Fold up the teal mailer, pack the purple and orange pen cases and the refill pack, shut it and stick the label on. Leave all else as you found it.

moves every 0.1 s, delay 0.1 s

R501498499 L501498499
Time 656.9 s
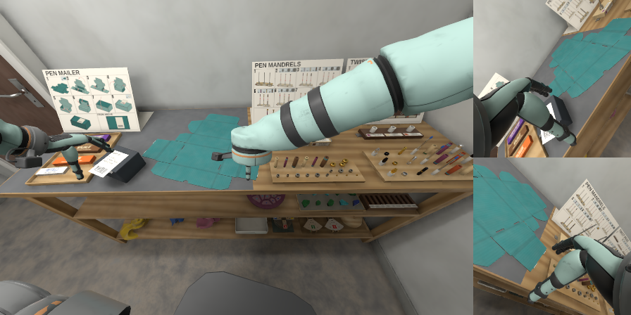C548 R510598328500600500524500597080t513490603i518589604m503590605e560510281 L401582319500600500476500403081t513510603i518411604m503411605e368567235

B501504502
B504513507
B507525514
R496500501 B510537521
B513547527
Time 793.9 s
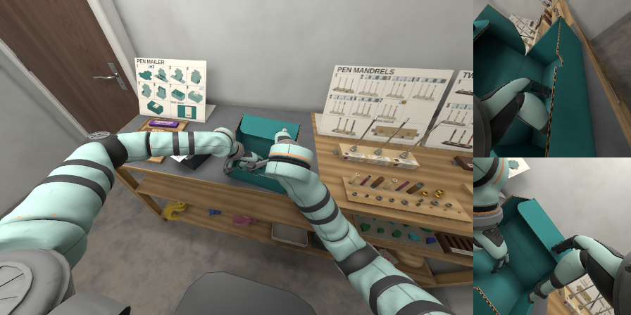C548 R532591336514592535518463591080t513490603i518586605m503591605e566608266 L510627346500600509404502474079t513506604i518415605m503414605e421567314

R506505513e512489509
R505504511498500501500e513491507
R504502506e510494504 Lm500503500
R502500501500500501500m500501500
R497495490m500502500e500500500 Lt503496500
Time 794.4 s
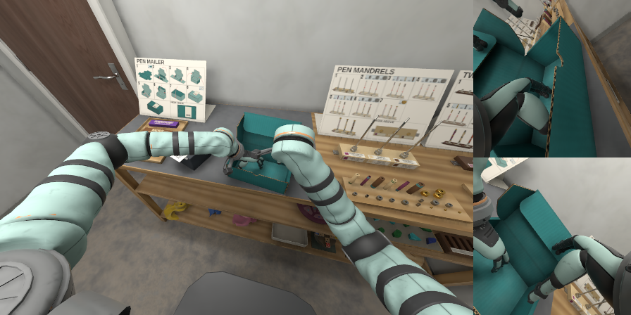C548 R534594341511596526519472594080t513490603i518589604m504587605e570603270 L510627346500600509404502474079t513506604i518415605m504415605e421567314

R492488479e496500501
R490480476m500502500e485500502
R492472480m500502500e471500503 L498506499m500503501
R496466490e467494507 L498492498
R501463499e474486512 L497475497
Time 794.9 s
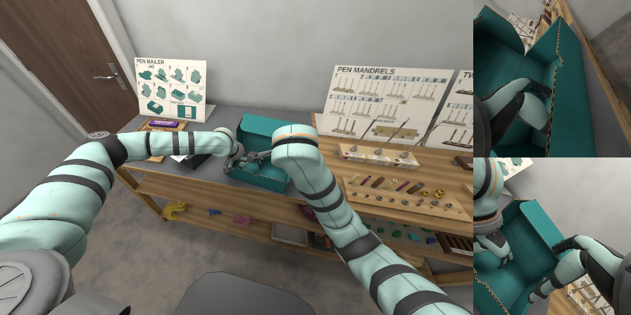C548 R531585332510596527519472594080t513490603i518589604m504589606e564604271 L510627346499600509404501474079t513506603i518415605m503414605e421566314

R518470492e492491507 L497457492t500501501m500501500
R537482479e498506494 L494449486500499500500t498502501m500498499
R549495476501497500500m500499500 L483454487498493500500t498503501m500498500
R554506480502494501500 L468465493496485499500t498502500
R555512485502493501500e576510478 L457478501495479499500
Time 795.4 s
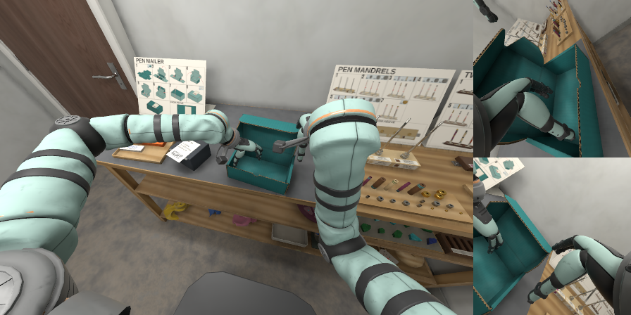C548 R544574325509596527517472594080t513490603i518589604m504590606e559604269 L506608341499600508405502469078t514506605i518415605m503415605e414554312

R554515488501492501500e582507468 L452487508494476499500
R554516487502491502500e564510457 L454493519495476499500
R554515485504491502500e544514452 L458495531497477500500
R553512483506492501500e528516451 L463497538499478500500
R553509482507493501500e517515452 L467498542500479500500
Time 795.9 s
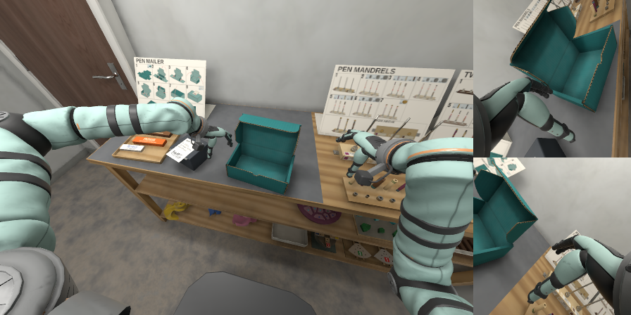C548 R574582318501594533503467594080t513490603i518589604m504589605e593610250 L481601349500600500427500432079t513507604i518415605m503415606e398545302

R553508481508494501500e508514454 L468498544500480501500
R553508480509494501500e503513459 L469499544501480501500
R553508480509494500500e500510466 L469499544501480501500
R552508480509494500500e500507474 L469498545501480501500
R553508480509494500500e501503480 L468498545501479500500
